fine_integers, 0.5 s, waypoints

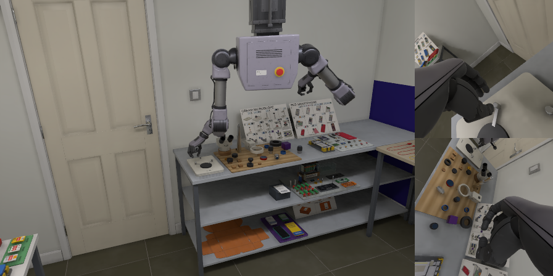R 458 -353 1213, 34 -25 -91, 11 97 -22, 4, tips 15 33 108, 22 60 109, 5 44 74, -11 40 66, -27 38 59. L 297 410 867, -3 2 -100, 27 -96 -3, 22, tips 15 -28 124, 22 -66 125, 5 -66 126, -11 -40 66, -27 -38 60. Base. Camera -1583 278 1639, 94 2 -33, 1 -100 -5
45801,-35264,121267,908,27605,-3420,405,1541,3293,10847,2209,6029,10916,500,4367,7396,-1129,3984,6566,-2703,3753,5916,29726,41007,86750,-30849,-4245,382,2228,1521,-2833,12405,2212,-6554,12513,500,-6569,12551,-1131,-4011,6587,-2706,-3769,5954,0,0,0

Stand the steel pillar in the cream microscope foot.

45794,-35284,121249,908,27604,-3430,417,1512,3229,10851,2229,6076,10908,500,4383,7366,-1154,4003,6517,-2700,3769,5852,29789,40950,87209,-30837,-4251,406,2206,1514,-2858,12413,2228,-6559,12512,500,-6595,12527,-1139,-4010,6597,-2735,-3782,5946,-9,15,1
